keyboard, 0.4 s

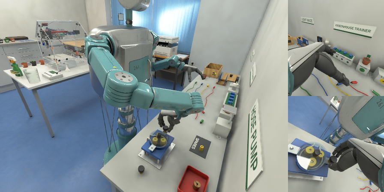R 127 465 512, 1 100 1, -58 0 82, 31, tips 15 24 125, 24 70 125, 6 70 125. L 403 373 932, 33 63 -70, -93 11 -34, 96, tips 15 12 123, 21 -106 124, 4 -106 125. Base. Camera 575, 2 49 87, 100 -4 0

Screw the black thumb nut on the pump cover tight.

R> r1 q28 x12 thumb 0 -2 -1 index 0 -6 0 middle 0 -5 0
